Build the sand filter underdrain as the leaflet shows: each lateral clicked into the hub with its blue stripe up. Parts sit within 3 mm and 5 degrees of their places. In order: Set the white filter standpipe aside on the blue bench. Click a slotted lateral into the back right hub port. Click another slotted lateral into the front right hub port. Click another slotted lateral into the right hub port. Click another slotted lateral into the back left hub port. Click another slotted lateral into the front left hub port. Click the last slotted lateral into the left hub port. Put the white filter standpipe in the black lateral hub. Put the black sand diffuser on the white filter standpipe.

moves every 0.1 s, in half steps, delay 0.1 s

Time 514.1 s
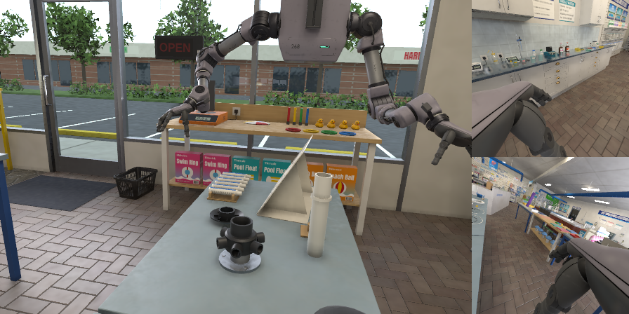C515 R437556559492593463416473452096t515488623i526605624m505606625r484606622l460602603e462476658 L662554457477584451417509555096t515512623i526395624m505394625r484394622l460398603e657524576

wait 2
Lr501511501l500502501
Lr504542494l505524507
Lr505563467l511553495
Lr503550447l512560467
Lr501522458l507538454
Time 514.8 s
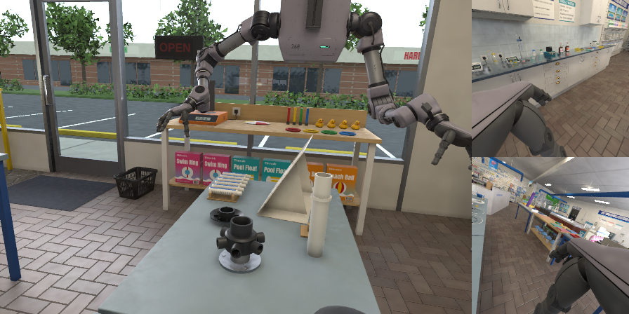C515 R437556559492593463416473452096t515488623i526605624m505606625r484606622l460602603e462476658 L662554457477584451417509555096t515512623i526395624m505394625r488438613l466426610e657524576

Lr500504480l501510466
Lr500501493l499498485
Lr500500495l500499494
L489500498500504500500t500497501i500503501m500504500r500499496
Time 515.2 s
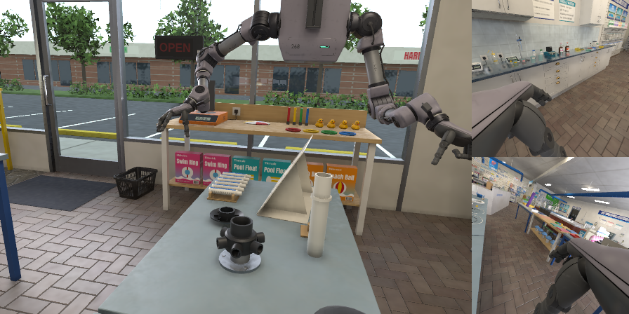C515 R437556559492593463416473452096t515488623i526605624m505606625r484606622l460602603e462476658 L662554457477584451417509555096t515512623i526395624m505394625r489461570l473462563e657524576

L472498495501512503500t500493501i499507501m500507500
L448498491501522506500t500490501i499510501m500510500l500500499
L429496488500532507500t500489500i499510500m500511500
L415496486500536507500t500490500i499510500m500511500
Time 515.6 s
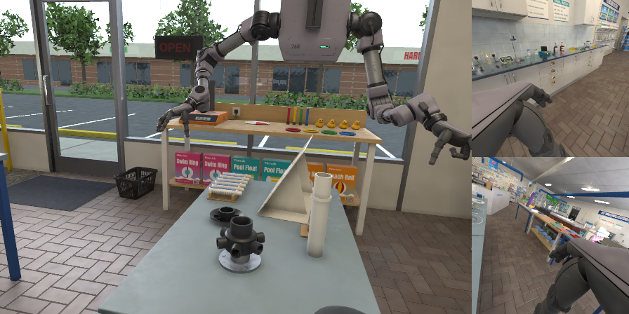C515 R437556559492593463416473452096t515488623i526605624m505606625r484606622l460602603e462476658 L656554456471584454422507562089t515505624i525402626m505401625r489460566l473463560e655524576

L408496486502538508500t500499500i500501500m500501500
L406496485502540508500t500489501i500504500m500505500r500500499l500500499
L405496484500540510500t500497500i500501500m500502500r500499500l500501500
L405496487500540510500t500496500i500503500m500505500r500500501l500500501
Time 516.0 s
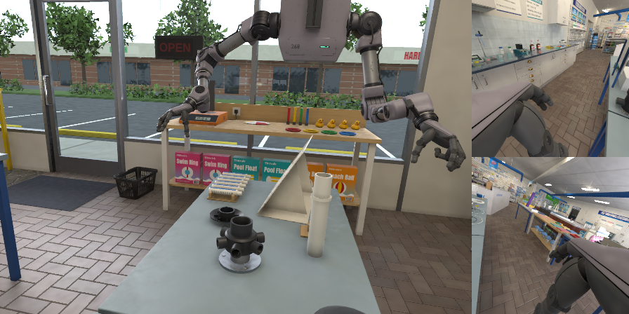C515 R437556559492593463416473452096t515488623i526605624m505606625r484606622l460602603e462476658 L637553454456582464440503580073t515497625i525409626m505408625r489460566l473462559e647525573

L405496487500540510500i500499500m500501500r500500501l500500501
L405496487500540510500t500488499i500506500m500507499r500500498l500499498
L407498488499540509500t500500499i500500499m500502500r500500499l500500499
L407500488499540509500t500501500i500502500
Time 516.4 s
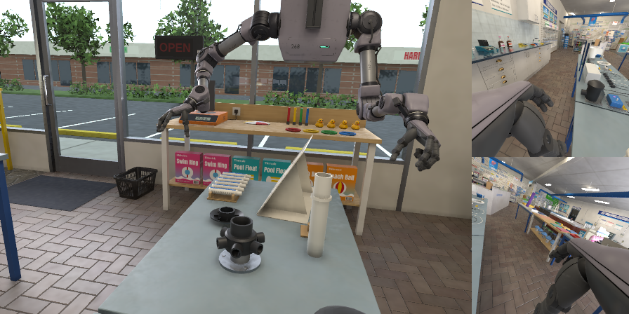C515 R437556559492593463416473452096t515488623i526605624m505606625r484606622l460602603e462476658 L617552451442579478465500594063t515491625i524412626m505414625r489460566l473462560e640525566

L407500488499540509500r500500501l500500501
L407500488502540508500t500502500i500501500m500499500
L404498488502540508500
L406500489502540508500
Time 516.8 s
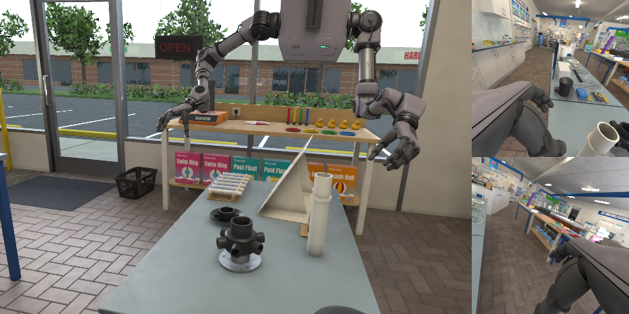C515 R437556559492593463416473452096t515488623i526605624m505606625r484606622l460602603e462476658 L597552450434575495492500600062t515492624i524414626m505415625r489460566l473462559e633522558

L406506492500538507500
L421514495500530507500
L444524501499518504500
L473524501501508503500
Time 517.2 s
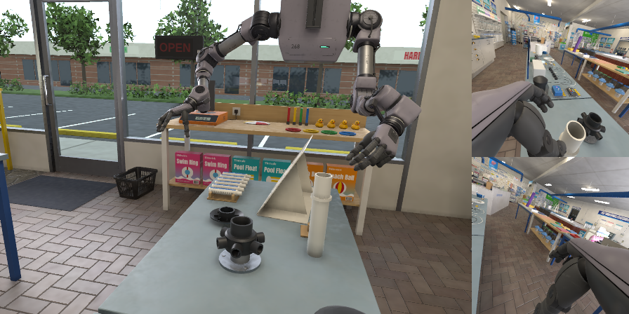C515 R437556559492593463416473452096t515488623i526605624m505606625r484606622l460602603e462476658 L578553448431571513518500598063t515492624i524414625m505414625r489460566l473462559e625517547

hold
L498502499
hold
hold
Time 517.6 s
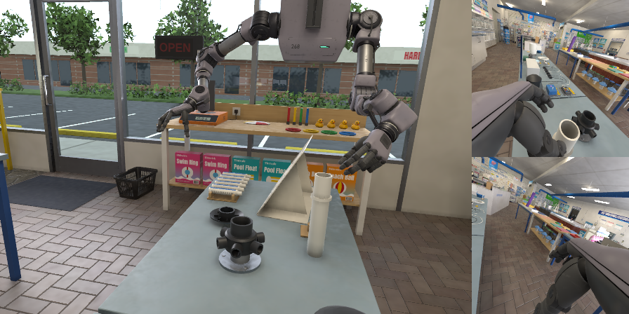C515 R437556559492593463416473452096t515488623i526605624m505606625r484606622l460602603e462476658 L575555448431570516522500598063t515492624i524414625m505414625r489460566l473462559e623515545

hold
hold
L491512503
L483524508
L477530509
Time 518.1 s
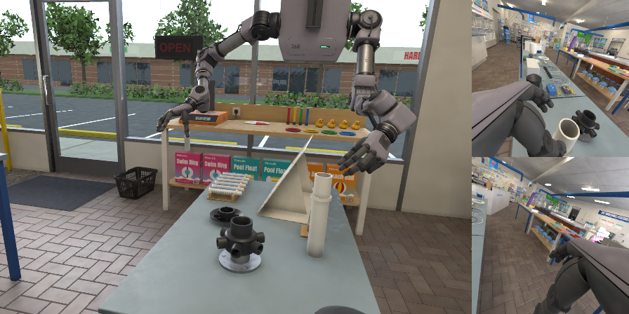C515 R437556559492593463416473452096t515488623i526605624m505606625r484606622l460602603e462476658 L574557449431570515522500598063t515492624i524414625m505414625r489460566l473462559e623515545

L478528507
L481522504
L481520504
L482520505
